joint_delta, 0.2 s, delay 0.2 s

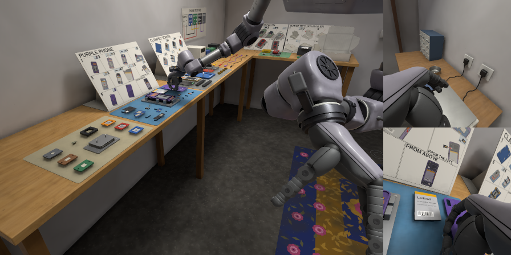R joints -19 43 78 2 -53 95, 307 -670 19, 7 -1 -100, 21 -98 3, 0, tips 15 36 108, 22 55 110, 5 44 64, -12 41 58, -27 39 52. L joints -9 3 116 -46 -91 126, 386 429 206, 60 28 -75, 47 -88 5, 96, tips 15 12 123, 26 -105 124, 5 -106 125, -16 -106 122, -40 -102 103. Torso joints 781. Base. Camera 609 565 457, -28 -83 -48, -95 32 -1

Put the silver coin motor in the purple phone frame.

R439466605296483615500t501504498i500496498m500500500r500500500l500500500 B500500500
